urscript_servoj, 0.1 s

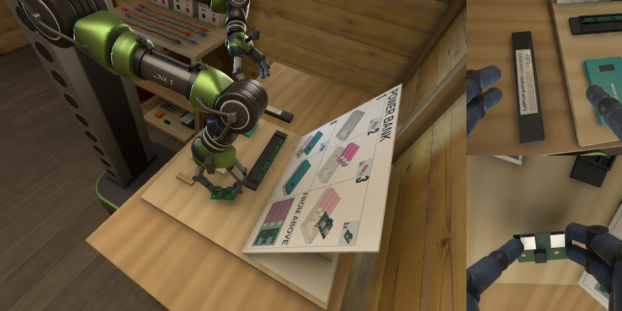R joints -5 19 65 -12 -108 -17, 565 -201 73, 24 1 -97, 90 38 23, 39, tips 0 -28 145, 12 28 147, -12 28 147. L joints 17 -20 103 58 -77 33, 457 190 120, 69 -14 -71, -21 -98 0, 80, tips 0 49 145, 12 -48 146, -12 -48 147. Torso joints 820. Base. Camera 695 -467 555, -25 58 -77, 87 48 8
servoj([-0.0869, 0.3338, 1.1321, -0.2086, -1.8902, -0.2947]) # right
rq_move(175) # right
set_thumb([0.000, -0.028, 0.145]) # right
set_index([0.012, 0.028, 0.147]) # right
set_middle([-0.012, 0.028, 0.147]) # right
servoj([0.2900, -0.3421, 1.7956, 1.0082, -1.3360, 0.5793]) # left
rq_move(92) # left
set_thumb([0.000, 0.049, 0.145]) # left
set_index([0.012, -0.048, 0.146]) # left
set_middle([-0.012, -0.048, 0.147]) # left
set_torso([0.820])
set_base([0.000, 0.000, 0.0000])

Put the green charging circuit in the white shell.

servoj([-0.0691, 0.3082, 1.1793, 0.0574, -1.9244, 0.0849]) # right
rq_move(206) # right
set_thumb([0.000, -0.019, 0.143]) # right
set_index([0.012, 0.020, 0.145]) # right
set_middle([-0.012, 0.020, 0.145]) # right
rq_move(93) # left
set_base([0.000, 0.000, 0.0001])
